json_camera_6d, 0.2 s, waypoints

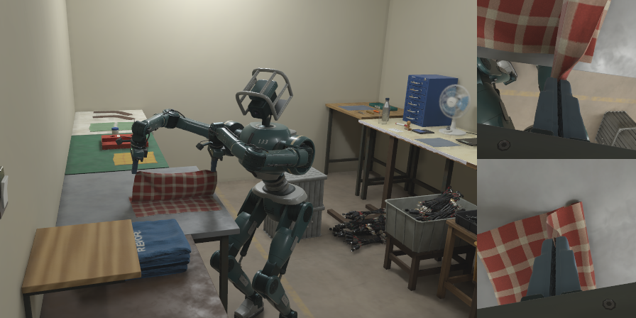R -478 54 2087, -22 90 38, -29 -43 85, 2. L -119 46 2159, -12 87 48, -28 -50 82, 2. Base. Camera 1639, 2 -96 -29
{"right": {"position": [-0.478, 0.054, 2.087], "rotation": [-0.931, -0.077, -0.356, -0.291, -0.430, 0.854], "gripper": 0.002}, "left": {"position": [-0.119, 0.046, 2.159], "rotation": [-0.953, 0.035, -0.300, -0.277, -0.496, 0.823], "gripper": 0.002}, "base": [0.000, 0.000, 0.000]}

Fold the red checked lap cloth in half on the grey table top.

{"right": {"position": [-0.473, 0.077, 2.073], "rotation": [-0.926, -0.074, -0.370, -0.297, -0.462, 0.836], "gripper": 0.000}, "left": {"position": [-0.115, 0.066, 2.149], "rotation": [-0.953, 0.038, -0.299, -0.276, -0.513, 0.813], "gripper": 0.000}, "base": [0.000, 0.000, 0.000]}
